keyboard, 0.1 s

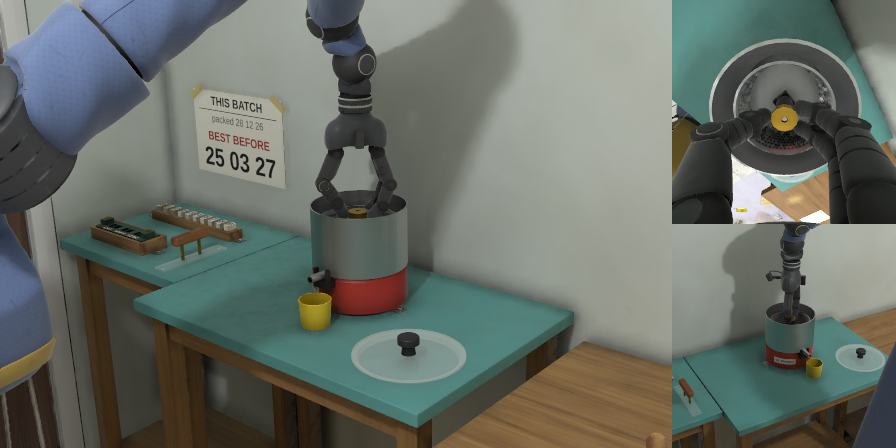R 23 508 1601, 0 100 -1, 99 0 12, 28, tips 0 -28 176, 15 22 178, -15 24 178. Camera 684, -1 32 95, 100 3 0

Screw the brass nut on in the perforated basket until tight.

> e9 x19 thumb 0 3 -1 index 0 -2 -1 middle 0 -2 -1
